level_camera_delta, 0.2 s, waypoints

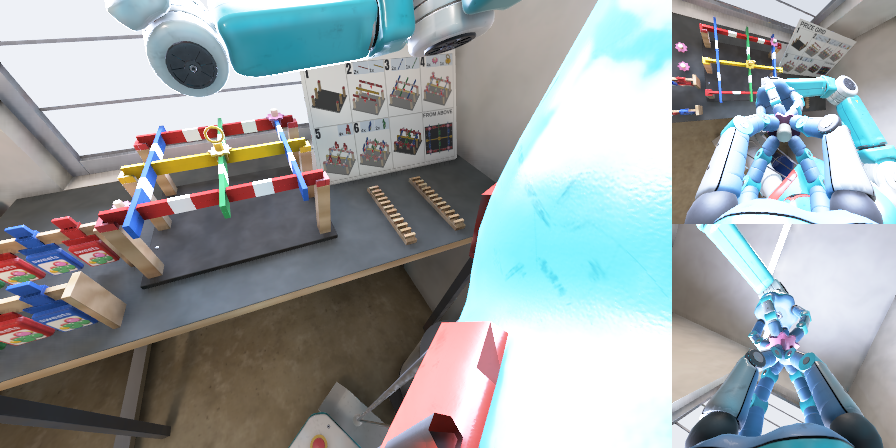R -187 -143 199, -19 -89 -41, 67 -43 61, 2, tips 0 -7 125, 0 0 121, 0 8 123, -7 0 123. L -197 -173 180, 29 80 53, 28 -60 75, 21, tips 0 18 122, 16 0 122, 0 -17 122, -16 0 122. Base. Head -52 46. Camera 1130, 0 72 70, 100 0 0

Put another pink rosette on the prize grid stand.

R499499500501500500498t500522486i479500484m500475482r524500482 L500502501501500499507t500502501i505500502m500495502r495500502 B500500500
